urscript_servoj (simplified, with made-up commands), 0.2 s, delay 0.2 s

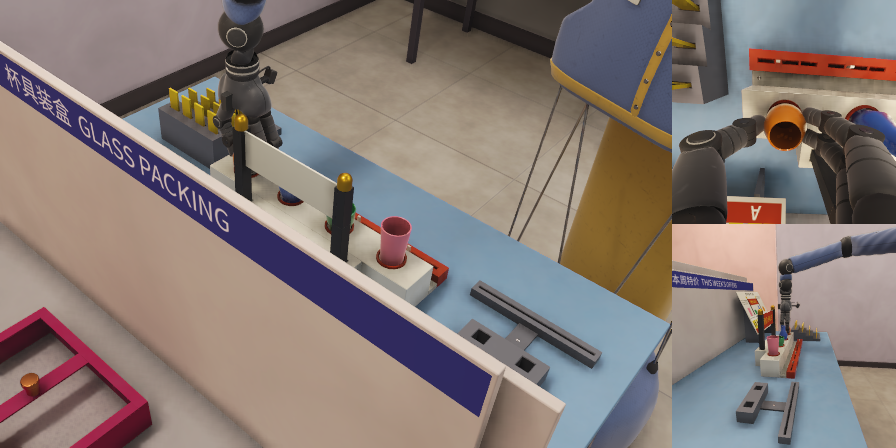R joints 104 46 -118 97 -71 8 35, 789 -348 112, -1 1 -100, -27 96 1, 44, tips 0 -34 177, 15 32 178, -15 32 178. Torso joints 694. Base. Camera 1329 681 942, -45 -61 -65, -83 56 6
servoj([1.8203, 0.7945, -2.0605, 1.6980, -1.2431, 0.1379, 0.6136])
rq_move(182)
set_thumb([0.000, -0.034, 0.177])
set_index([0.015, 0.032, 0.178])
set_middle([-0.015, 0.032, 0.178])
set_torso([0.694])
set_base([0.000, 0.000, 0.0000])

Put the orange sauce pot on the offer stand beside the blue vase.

servoj([1.8226, 0.7957, -2.0587, 1.7007, -1.2463, 0.1382, 0.6148])
rq_move(169)
set_thumb([0.000, -0.037, 0.177])
set_index([0.015, 0.036, 0.178])
set_middle([-0.015, 0.037, 0.178])
set_base([0.000, 0.000, 0.0001])
